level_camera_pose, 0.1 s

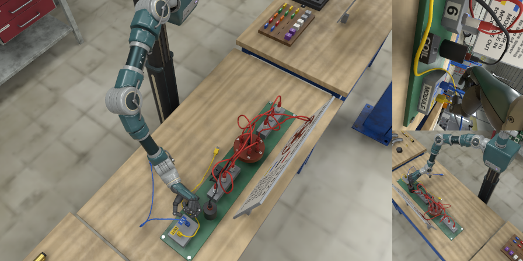R -103 1286 403, -12 41 -91, 99 0 -13, 17, tips 17 24 107, 17 70 108, 7 44 74, -10 40 66, -22 40 58. Base. Camera 2181, -4 85 53, 100 5 0
R474821351488541409599500487017t500500500i500500500m500500500r500500500l500500500 B500500500

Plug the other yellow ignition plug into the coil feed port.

R471813353485544412599504486017r500500501l500500501
